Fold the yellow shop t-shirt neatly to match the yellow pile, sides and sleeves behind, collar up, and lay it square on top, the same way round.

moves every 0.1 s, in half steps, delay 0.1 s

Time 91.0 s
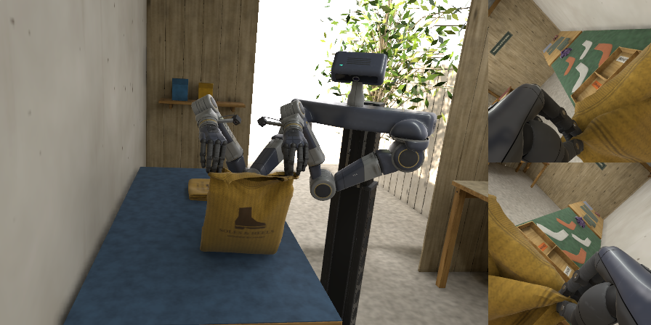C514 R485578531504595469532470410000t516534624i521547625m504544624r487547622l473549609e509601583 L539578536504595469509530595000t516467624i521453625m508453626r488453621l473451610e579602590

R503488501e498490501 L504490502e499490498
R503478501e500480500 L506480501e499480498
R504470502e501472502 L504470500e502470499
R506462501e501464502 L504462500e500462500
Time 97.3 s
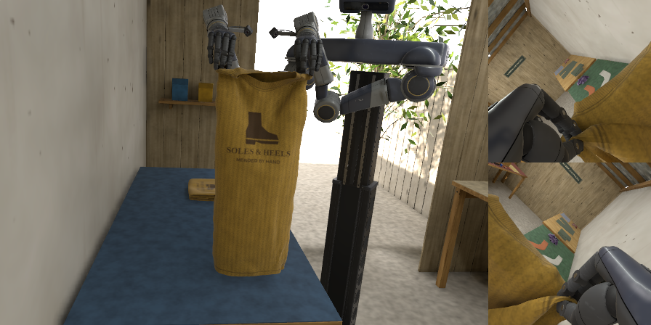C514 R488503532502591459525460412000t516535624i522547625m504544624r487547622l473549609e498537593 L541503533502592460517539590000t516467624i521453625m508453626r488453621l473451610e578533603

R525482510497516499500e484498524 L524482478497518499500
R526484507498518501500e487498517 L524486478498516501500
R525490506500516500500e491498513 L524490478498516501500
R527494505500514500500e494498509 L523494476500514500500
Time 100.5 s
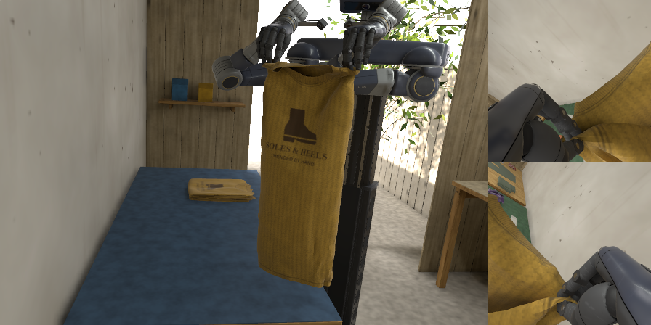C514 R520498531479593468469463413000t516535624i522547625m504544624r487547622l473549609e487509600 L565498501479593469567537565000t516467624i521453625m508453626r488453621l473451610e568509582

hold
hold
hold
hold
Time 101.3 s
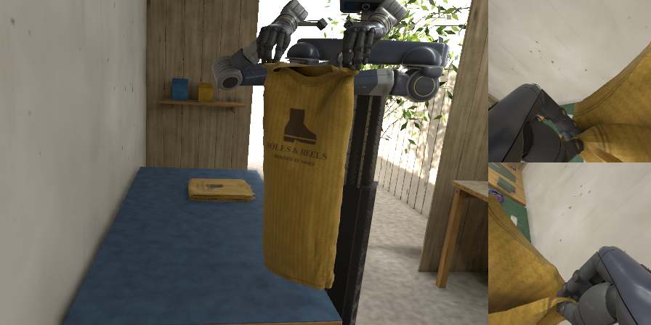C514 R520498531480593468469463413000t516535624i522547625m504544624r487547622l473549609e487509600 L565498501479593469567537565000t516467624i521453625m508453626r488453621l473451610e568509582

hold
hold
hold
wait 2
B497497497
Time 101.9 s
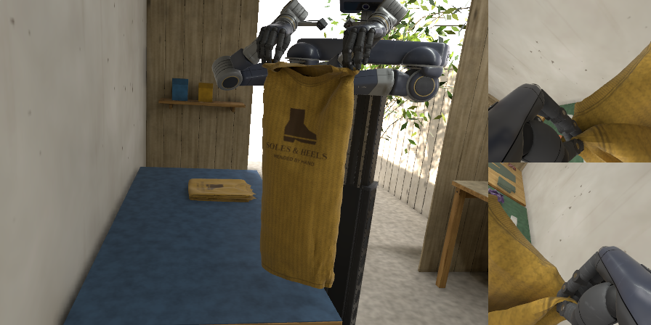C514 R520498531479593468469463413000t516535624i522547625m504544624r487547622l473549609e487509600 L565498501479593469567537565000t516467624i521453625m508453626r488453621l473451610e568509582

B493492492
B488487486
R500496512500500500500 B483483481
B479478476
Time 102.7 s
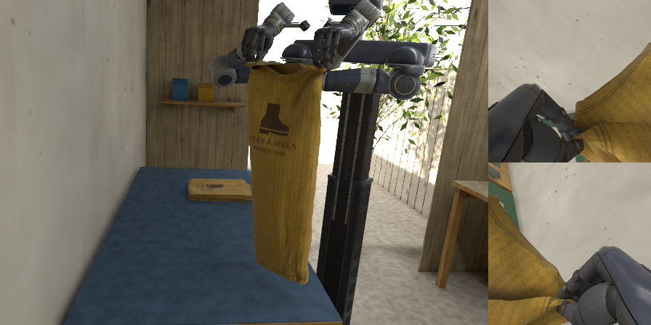C514 R507498561476593471459463416000t516535624i522547625m504544624r487547622l473549609e481509633 L548498526476593471573537557000t516467624i521453625m508453626r488453621l473451609e560509607

B460460456
B458457452
B455455450
B453453448
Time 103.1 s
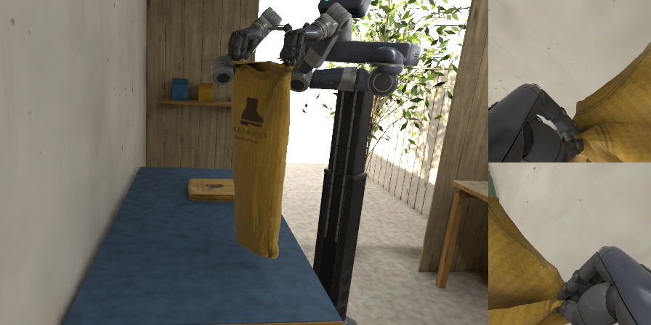C514 R495498600472593475448463423000t515535624i522547625m504544624r487547622l473549609e479509676 L531498560472593475581537547000t517467624i521453625m508453626r488453621l473451610e554509638

B451452447
B451451445
B450451445
B450451445
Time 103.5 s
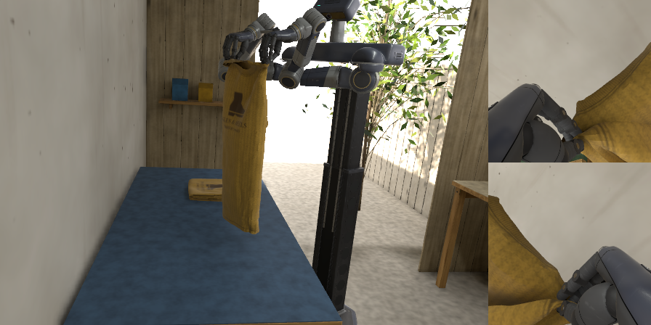C514 R488498650469593479436463432000t515535624i522547625m504544624r487547622l473549609e485509727 L516498605469593480587537533000t517467624i521453625m508453626r488453621l473451610e552509678

B450452446
B452452447
B454454448
B455456450
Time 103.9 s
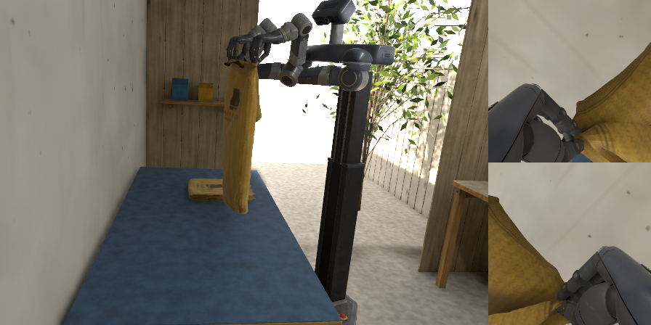C514 R489498701466593485426463444000t515535624i522547625m504544624r487547622l473549609e499509777 L509498651466593485591537517000t517467624i521453625m508453626r488453621l473451610e557509717

B457458453
B461460457
B464463460
B468467463
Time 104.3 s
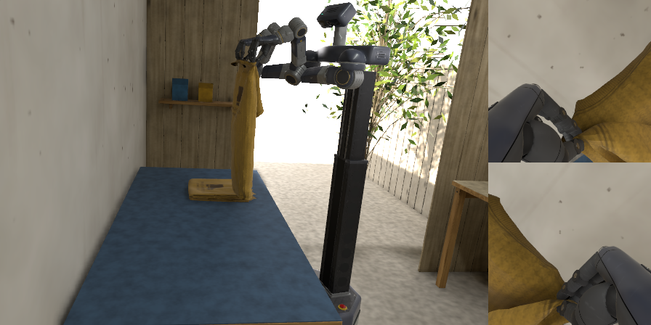C514 R498498745464593490418463456000t515535624i522547625m504544624r487547622l473549609e519509818 L510498693464593490593537504000t517467624i521453625m508453626r488453621l473451610e567509750

B472471468
B476474473
B479478477
B484483482
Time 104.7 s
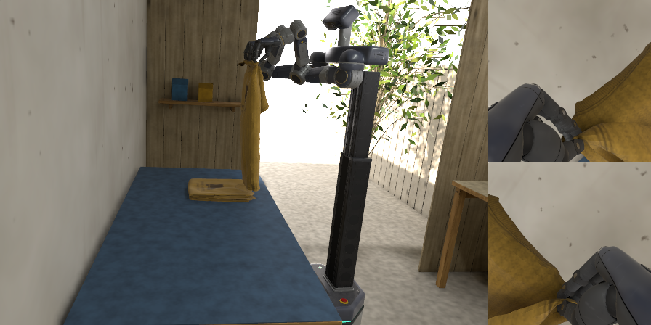C514 R507498774463593494414463464000t515535624i522547625m504544624r487547622l473549609e535509845 L514498721463593494593537494000t517467624i521453625m508453626r488453621l473451610e576509772

B489489487
B494494493
hold
hold
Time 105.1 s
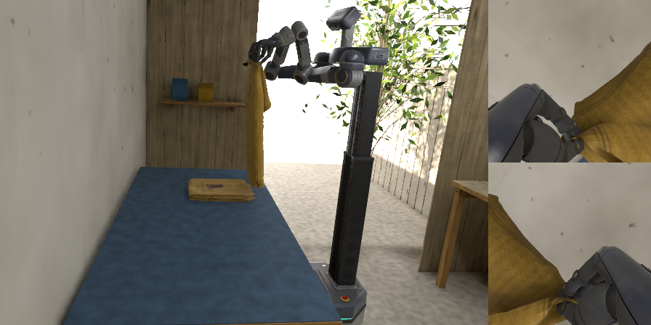C514 R512498786462593495413463468000t515535624i522547625m504544624r487547622l473549609e543509855 L517498733463593496592537490000t517467624i521453625m508453626r488453621l473451610e581509781

hold
hold
hold
R509496506
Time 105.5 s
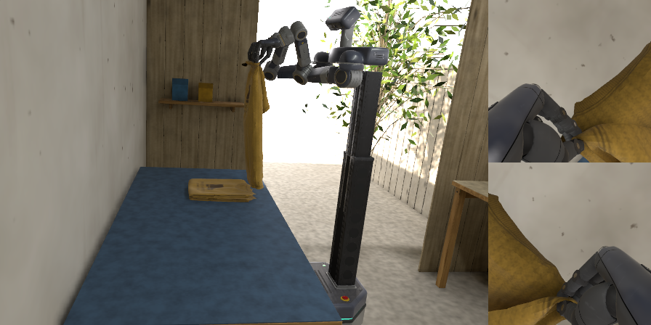C514 R511498784463593496413464468000t515535624i522547625m504544624r487547622l473549609e543509855 L516498731463593496593537490000t517467624i521453625m508453626r488453621l473451610e581509781

hold
hold
hold
hold
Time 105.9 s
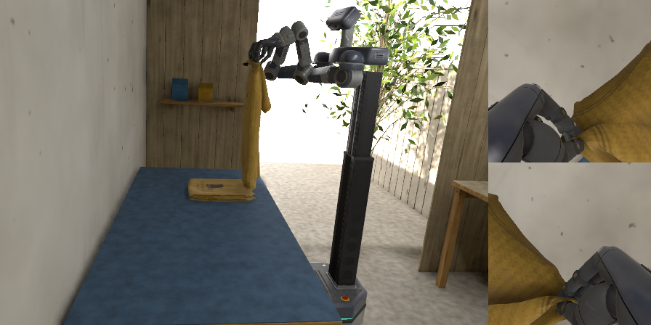C514 R512498786462593496413463468000t515535624i522547625m504544624r487547622l473549609e543509855 L517498732463593496592537490000t517467624i521453625m508453626r488453621l473451610e582509781

hold
hold
hold
hold
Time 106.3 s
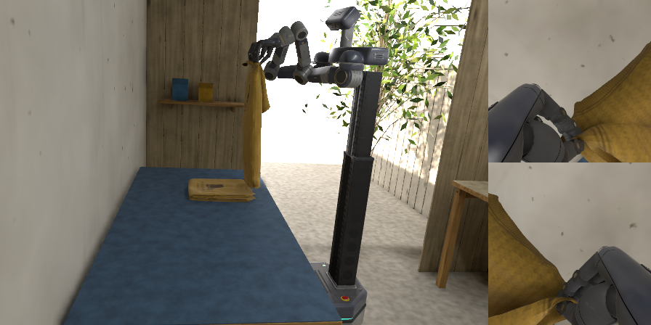C514 R512498785463593496413463468000t515535624i522547625m504544624r487547622l473549609e543509855 L516498732463593496593537490000t517467624i521453625m508453626r488453621l473451610e581509781

hold
hold
hold
hold
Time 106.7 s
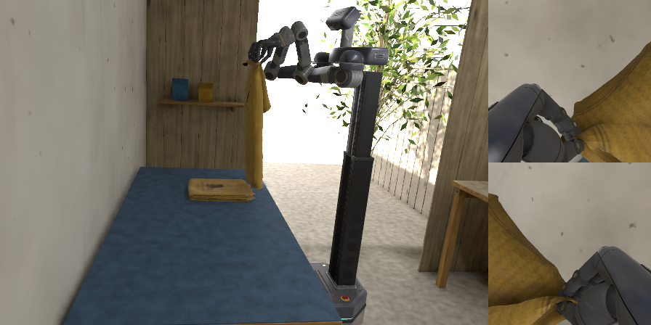C514 R512498786463593496413463468000t515535624i522547625m504544624r487547622l473549609e543509855 L517498732463593496592537490000t517467624i521453625m508453626r488453621l473451610e582509781

hold
hold
hold
hold
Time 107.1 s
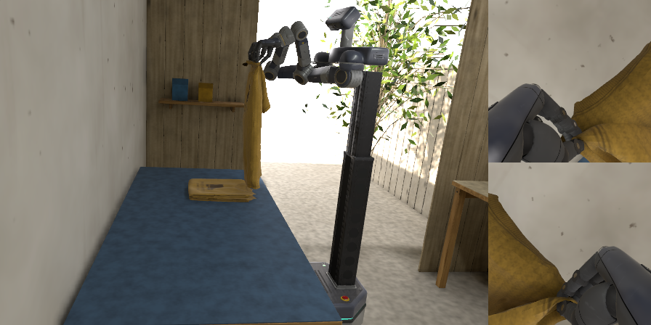C514 R512498785463593496413463468000t515535624i522547625m504544624r487547622l473549609e543509855 L516498732463593496593537490000t517467624i521453625m508453626r488453621l473451610e581509781

hold
hold
hold
hold
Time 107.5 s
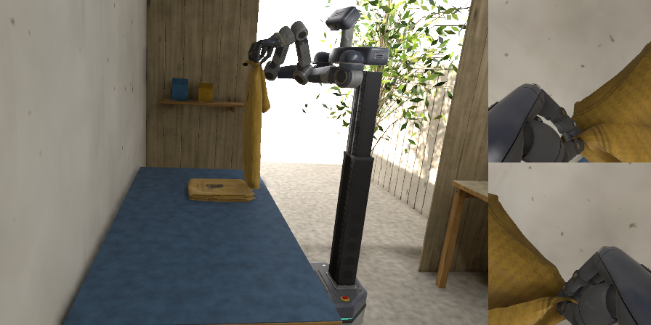C514 R512498785463593496413463468000t515535624i522547625m504544624r487547622l473549609e543509855 L516498732463593496593537490000t517467624i521453625m508453626r488453621l473451609e581509781

hold
hold
hold
hold
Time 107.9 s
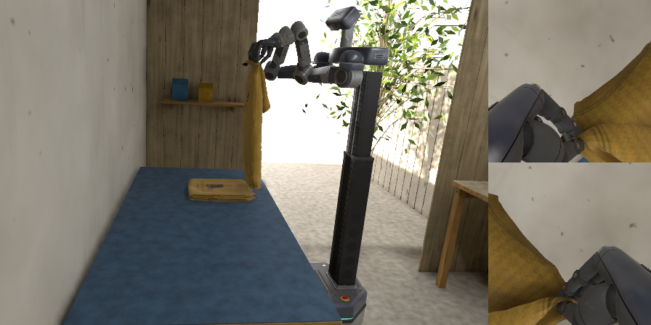C514 R512498785463593496413463468000t515535624i522547625m504544624r487547622l473549609e543509855 L516498732463593496593537490000t517467624i521453625m508453626r488453621l473451610e581509781

hold
hold
hold
hold
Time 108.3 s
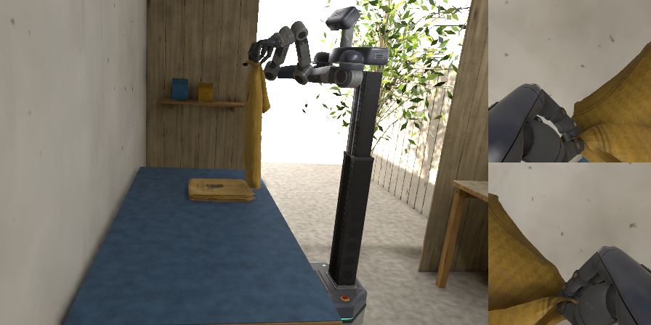C514 R512498785463593496413463468000t515535624i522547625m504544624r487547622l473549609e543509855 L516498732463593496593537490000t517467624i521453625m508453626r488453621l473451610e581509781

hold
hold
hold
hold
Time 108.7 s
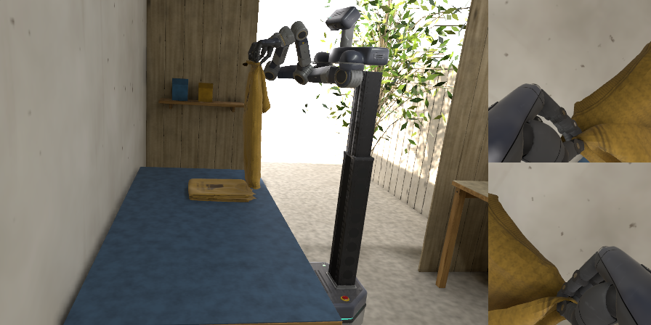C514 R512498785463593496413463468000t515535624i522547625m504544624r487547622l473549609e543509855 L516498732463593496593537490000t517467624i521453625m508453626r488453621l473451610e581509781

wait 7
R503500498501500497500e502496506 L503500498501500497500
Re503490508 L503500498500500496500
R503502498501500494500e505486508 L505502497500500493500e494498499
R504504495501500490500e504482507 L504504495502500492500e491490494
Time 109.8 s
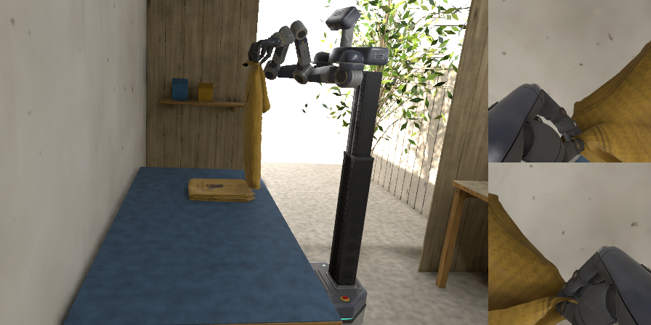C514 R512498785464593496412465468000t515535624i522547625m504544624r487547622l473549609e544508856 L517498732465594496593534490000t517467624i521453625m508453626r488453621l473451610e581508781

R504504495501500487500e502484503 L504504495503500489500
R501504494503500486500e501482502 L504504495501500487500
R501506494502500485500e502482503 L503506493502500485500
R504506495500498486500 L501506494502500485500e495478496
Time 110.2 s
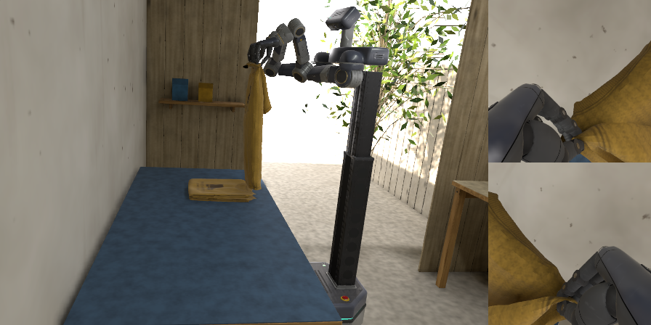C514 R512500785474597497409475467000t516535623i522547625m504544624r487547622l473549609e544504857 L517500732474596497596526491000t517467624i521453625m508453626r488453621l473451610e580506780

R502506496500500486500e504484502 L502508496502500485500
R502504496502500485500 L503506498500500486500
R502506496503500486500e502482499 L504506495501500487500
R502506496503500486500e504480502 L503506493503498486500
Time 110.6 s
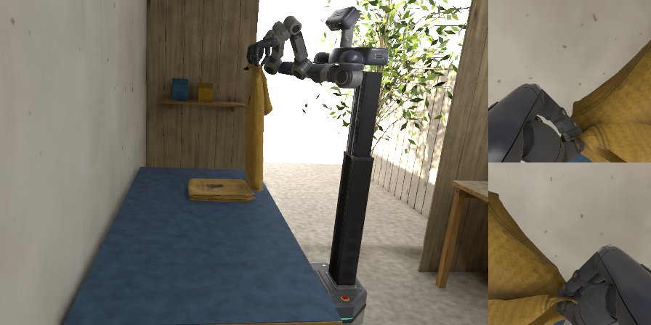C514 R512501785486599498407486467000t516535623i522547625m504544624r487547622l473549609e545500858 L517502731486599498599514491000t517467624i521453625m508453626r488453621l473451610e578502778

R502506496501500487500 L503504493501498487500
R502504496501500490500e503488501 L502504496501500490500
R502504496500500493500e507482507 L503504498502500492500
R503500498501502494500e506482506 L503502498501500494500
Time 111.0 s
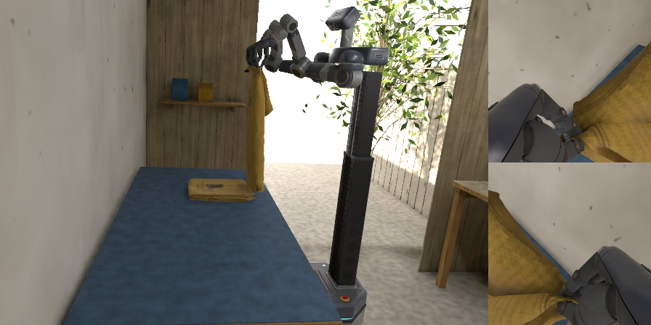C514 R512503784495600500406495467000t516535623i522547625m504544624r487547622l473549609e545497858 L517503731495600499600505492000t517467624i521453625m508453626r488453621l473451610e576500777

L503500498501500497500
R503498498500500500500
hold
hold
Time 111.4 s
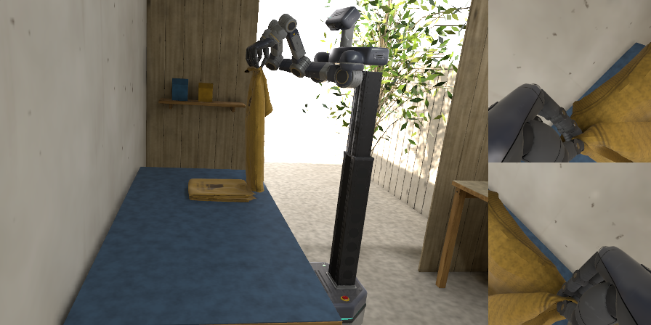C514 R512503784496600500406496467000t516535623i522547625m504544624r487547622l473549609e546495859 L517503731497600500600503492000t517467624i521453625m508453626r488453621l473451610e576500776

hold
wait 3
R501504497 L501502497
R496508498 L496508498e500500500
R489514497 L489514497e505496504
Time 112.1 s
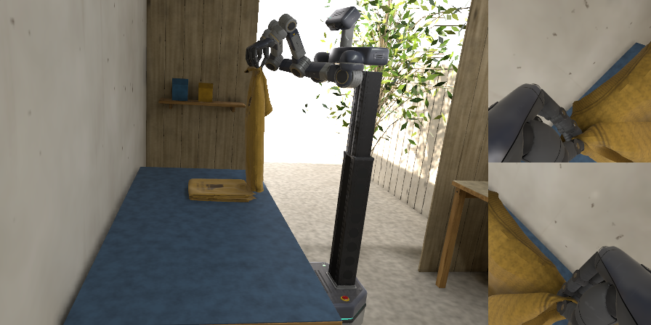C514 R512504784496600500406496467000t516535623i522547625m504544624r487547622l473549609e546495859 L517504731497600500600503492000t517467624i521453625m508453626r488453621l473451610e576500776

R483518499 L483518496e505496504
R477522498 L478522495e499498498
R473526495 L473524495e495502496
R471526492 L470526493
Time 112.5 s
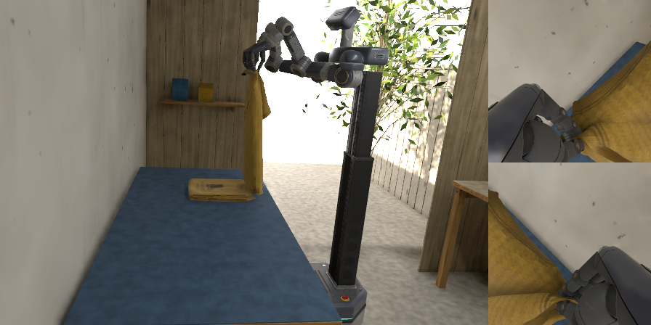C514 R507508784496600500406497467000t516535623i522547625m504544624r487547622l473549609e546498859 L513508730497600500600503492000t517467624i521453625m508453626r488453621l473451610e577499777

R470524493500500500500 L470526493
R470524493 L471524492
R470524493 L471524492
R471524495 L471524492
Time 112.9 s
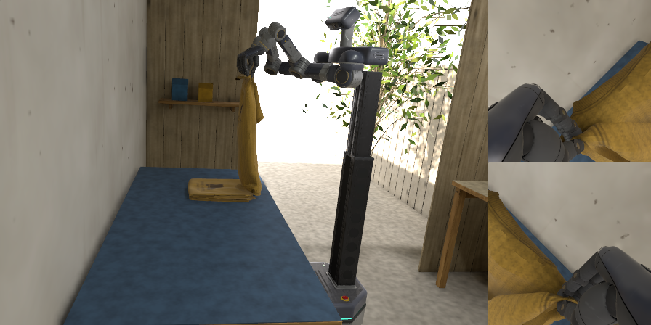C514 R500514783497600500406497467000t516535623i522547625m504544624r487547622l473549609e545502858 L505514729497600500600503492000t517467624i521453625m508453626r488453621l473451610e574502775

R472524494 L471526495
R473526495 L472526494499500503500
R473526495499500503500 L473526495
R472526494e499510498 L474526493
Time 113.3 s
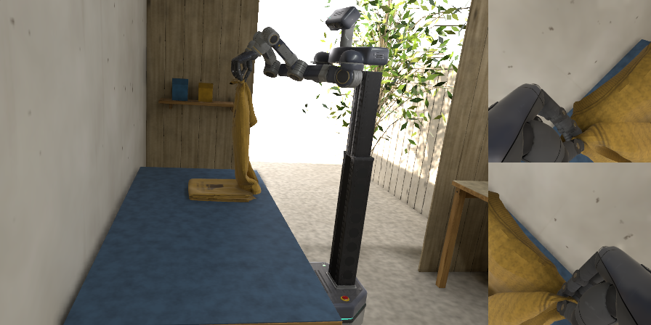C514 R493520782497600500406497467000t516535623i522547625m504544624r487547622l473549609e544506856 L498520728496600500600504492000t517467624i521453625m508453626r488453621l473451610e571505773

R472526494499500503500e497510495 L474526493499500503500
R473526495 L473528495
R475528494499500503500 L473528495499500503500
R474526493500500504500 L474528493500500504500
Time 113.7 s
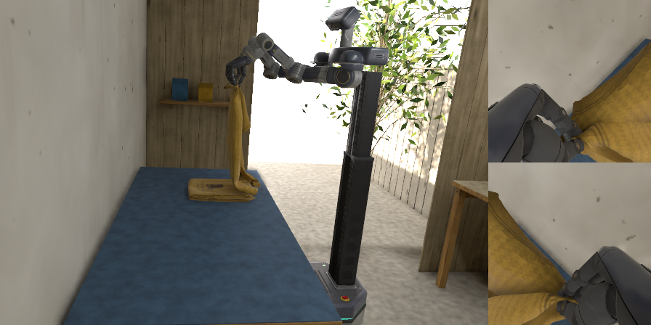C514 R486527781495600499406495467000t516535623i522547625m504544624r487547622l473549609e543509856 L491526728495600499600505491000t517467624i521453625m508453626r488453621l473451610e569509771

R473526495 L474526493
R473528495499500503500 L475526494499500503500
R473528495 L473528495
R475528494499500503500 L473528495499500503500
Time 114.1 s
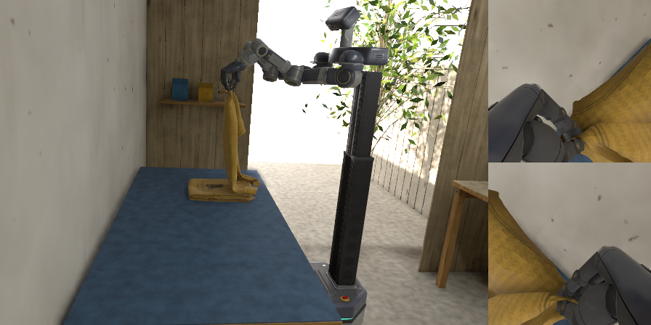C514 R479533780493600499406493467000t516535623i522547625m504544624r487547622l473549609e543513854 L484533727493600499599507492000t517467624i521453625m508453626r488453621l473451610e567513768

R475528494500502504500 L474528493500500504500
R475528494 L475528494500500504500
R475526494499500503500e496506490 L475528494499500503500
R473526495500500504500 L475528494499500503500
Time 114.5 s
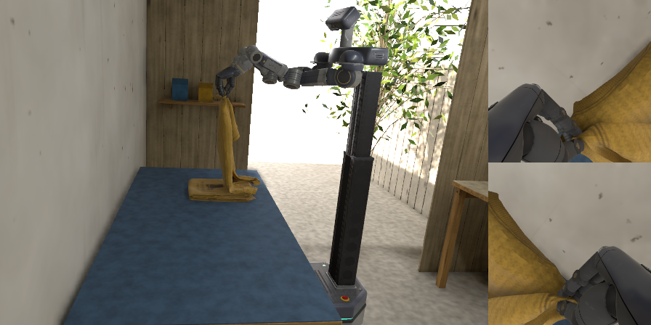C514 R472540779491600499406491467000t516535623i522547625m504544624r487547622l473549609e542516852 L477540726491600499599509491000t517467624i521453625m508453626r488453621l473451610e565516765

R473528495500500504500 L475528494500500504500
R475528494498500504500 L475528494499500506500
R476528496498500504500 L475528494
R476528496500500504500 L475528494499500503500e491508482
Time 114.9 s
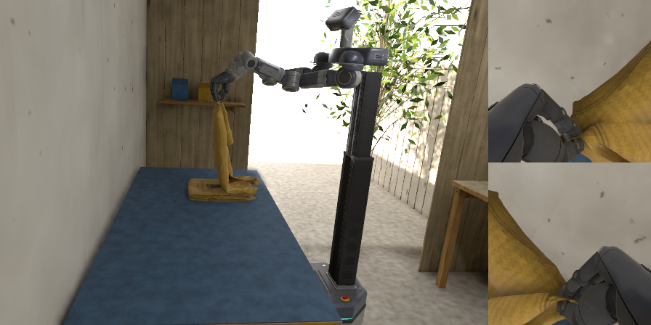C514 R465546778489599498406489467000t516535623i522547625m504544624r487547622l473549609e542519850 L471546725488599498599512491000t517467624i521453625m508453626r488453621l473451610e564520762

R475528494500500504500 L475528494500500504500e491508482
R475528494500500504500 L475528494500500504500e490510480
R473528495500500504500 L475530494499500506500e490512480
R473528495499500506500 L475528494
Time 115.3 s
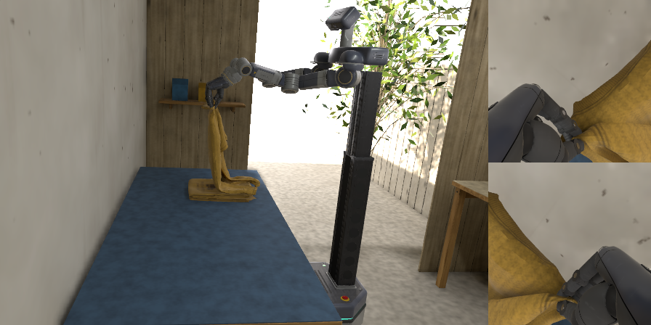C514 R459553778486599498407486467000t516535623i522547625m504544624r487547622l473549609e541522847 L464553724486599498599514491000t517467624i521453625m508453626r488453621l473451610e562522759

R476528496499500506500 L475528494500500504500
R476528496499500506500 L475528494499500506500
R476528496 L476528496499500506500
R479524497500502504500 L478522495500500504500
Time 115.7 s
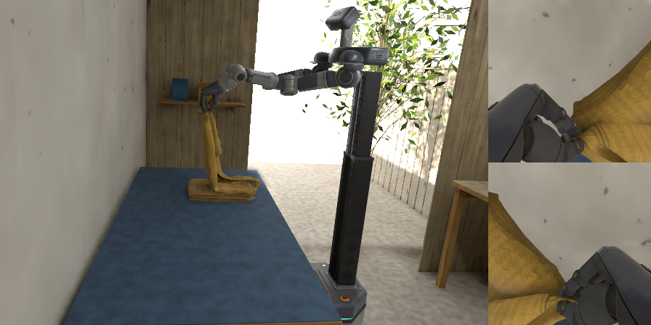C514 R452560777483598497407483467000t516535623i522547625m504544624r487547622l473549609e541525843 L458560723483598497598517491000t517467624i521453625m508453626r488453621l473451610e560525755

R482518495500500504500 L483518496500500504500
R489514497499500503500 L488514496
R494508499499500503500 L494510499499500503500
R499504498 L499502498
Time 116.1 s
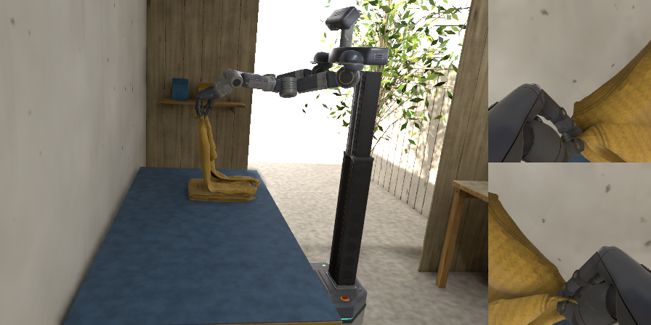C514 R447565776480598497408481467000t516535623i522547625m504544624r487547622l473549609e540527840 L453565723480598498598519491000t517467624i521453625m508453626r488453621l473451610e559527751

hold
hold
hold
hold
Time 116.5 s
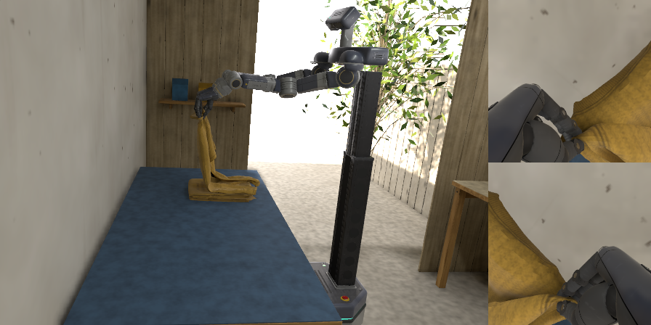C514 R447566776480598497408480467000t516535623i522547625m504544624r487547622l473549609e540527839 L452566723480598497598520491000t517467624i521453625m508453626r488453621l473451610e558527750

hold
L504498500
hold
hold
hold
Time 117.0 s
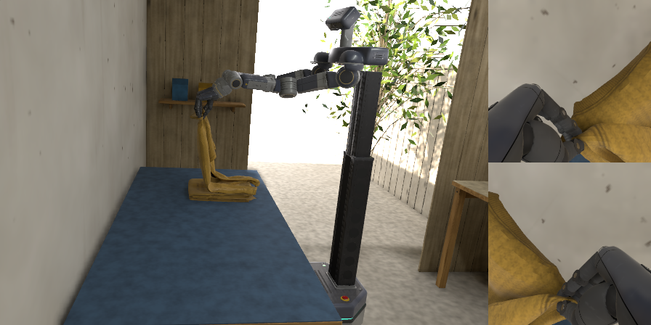C514 R447566776480598497408480467000t516535623i522547625m504544624r487547622l473549609e540527839 L452566723479598497598520491000t517467624i521453625m508453626r488453621l473451610e559527751

hold
R500500500 L501500497
R493506500499500503500 L493506497499500503500
R487512499499500506500 L488512496500500504500
R483518496499502506500 L485518498500500504500
R479522497499502506500 L481524496499498506500
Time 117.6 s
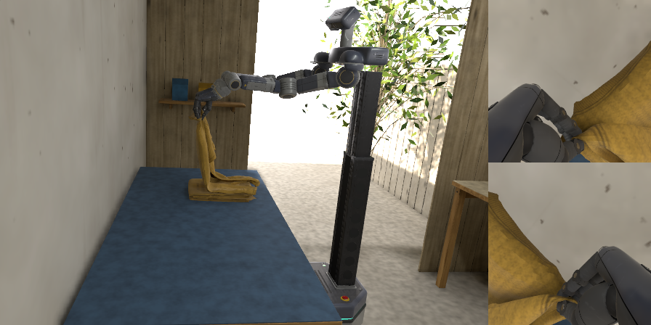C514 R444567776478597497408478467000t516535623i522547625m504544624r487547622l473549609e540528838 L450567722478597497597522491000t517467624i521453625m508453626r488453621l473451610e558528749

R477526498500500507500 L478528495500498507500
R478530499500500507500 L480530494500500507500
R480532498500500507500 L480532494500500507500
R482532497500500507500 L481534493498500508500
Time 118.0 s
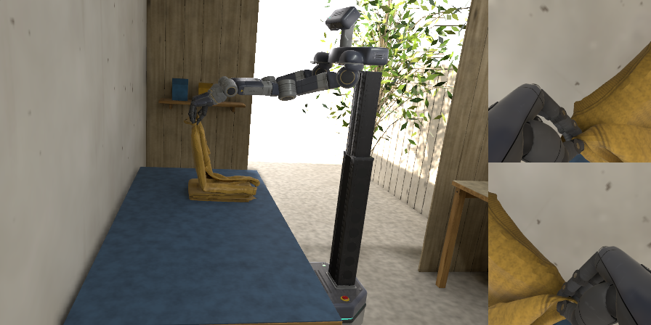C514 R438574775474596496409474468000t516535623i522547625m504544624r487547622l473549609e540530833 L444574722474596497596526492000t517467624i521453625m508453626r488453621l473451610e556530744

R485534498500500507500 L487534494
R500534500 L501534497500500504500
R514532503e507512500 L513532499
R528530506e507514515 L527530502
